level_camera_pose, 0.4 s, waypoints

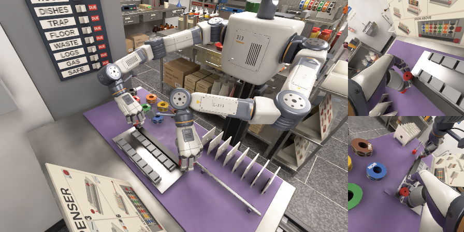R -147 508 549, 0 100 0, 78 0 -62, 24, tips 15 27 124, 24 66 126, 6 66 126, -10 41 66, -21 39 60. L 50 508 348, 0 100 0, -28 0 96, 23, tips 15 -27 125, 24 -66 126, 7 -66 126, -10 -40 66, -21 -39 59. Base. Camera 568, 2 65 76, 100 -4 0
R463627387500600500578500438024t500500500i500500500m500500500r500500500l500500500 L512627337500600500472500596023t500500500i500500500m500500500r500500500l500500500 B500500500

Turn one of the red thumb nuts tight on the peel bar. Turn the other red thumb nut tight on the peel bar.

R463627387500600500528501404007t502521494i499489497m500489496r500500495l501500497 L512627337500600500531500595006t502478493i499511497m499510496r500500496l501500496
